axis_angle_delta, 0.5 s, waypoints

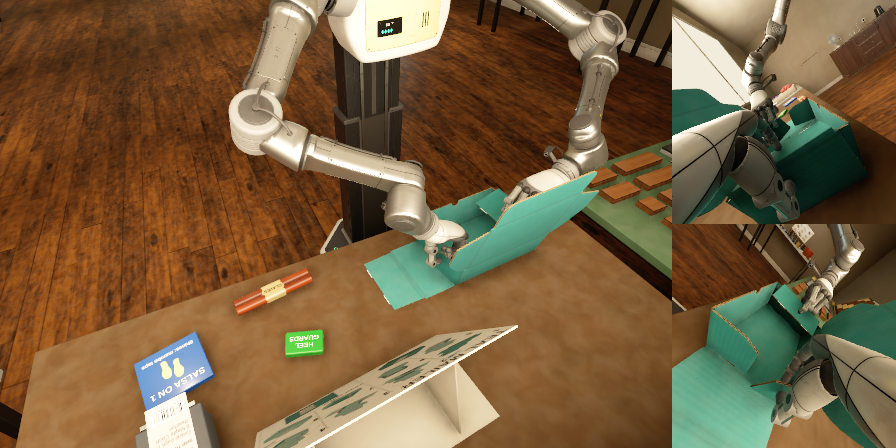R 592 -127 862, 15 1 -99, -6 100 0, 2, tips 17 37 122, 19 64 124, 6 46 80, -11 44 71. L 538 118 865, 4 -43 -90, -8 90 -43, 30, tips 15 -20 122, 16 -86 124, 7 -48 79, -11 -43 71. Base. Camera 1080 -537 1595, -68 21 -70, 36 93 -8

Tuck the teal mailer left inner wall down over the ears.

right position: -0.3 0.3 -0.3; gripper: 0.0; thumb: 0.2 0.9 0.1; index: 0.1 -0.9 -0.1; middle: 0.0 0.0 0.0; ring: 0.0 0.0 0.0
left position: -0.1 0.0 -0.3; rotation: -0.97 -0.12 0.23 0.1; gripper: 2.6; thumb: 0.0 0.0 0.0; index: 0.1 0.8 -0.1; middle: -0.1 0.0 0.2; ring: 0.0 0.0 0.0
base: 0.0 0.0 0.0
